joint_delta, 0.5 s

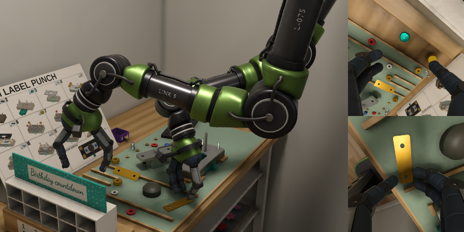R joints -48 22 56 37 -93 67, 352 181 43, 0 0 -100, 93 -36 0, 23, tips 0 -21 146, 12 19 147, -12 20 147. L joints 15 2 101 -10 -64 -165, 525 357 151, 0 0 -100, 87 48 0, 73, tips 0 45 145, 12 -44 146, -12 -44 146. Torso joints 786. Base. Camera -110 1019 630, 48 -80 -37, -85 -52 2

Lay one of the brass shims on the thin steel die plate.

R500516442499535474501t500500500i500500500m500500500 L500500500500500500501t500500500i500500500m500500500 B500500500
